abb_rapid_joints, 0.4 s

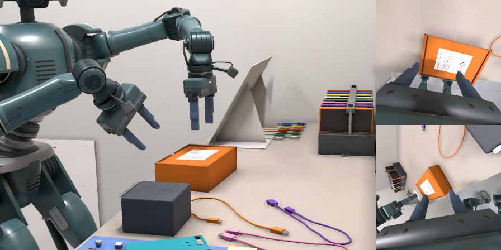R joints 48 53 -39 110 -90 71 -114, 483 -160 156, 27 64 -72, -28 -66 -70, 50. L joints 106 23 -108 84 -73 80 -121, 511 91 141, 1 -1 -100, 4 -100 1, 90. Torso joints 361. Base. Camera 1143 -1318 432, -42 89 -19, 90 43 -3
T_ROB_R: MoveAbsJ [48.5,53.0,-38.6,110.1,-90.2,71.5,-114.2], vmax, fine, tool0;
T_ROB_R: g_MoveTo 50.2;
T_ROB_L: MoveAbsJ [106.5,23.0,-108.3,84.0,-73.4,79.6,-120.6], vmax, fine, tool0;
T_ROB_L: g_MoveTo 90.1;
Set_torso [361.5];
Set_base [0.0,0.0,0.0];

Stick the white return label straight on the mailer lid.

T_ROB_R: MoveAbsJ [48.3,53.0,-38.6,110.0,-90.4,71.3,-114.3], vmax, fine, tool0;
T_ROB_L: MoveAbsJ [113.5,36.0,-108.5,91.5,-71.0,85.1,-126.1], vmax, fine, tool0;
Set_torso [362.9];
Set_base [0.1,0.0,0.0];
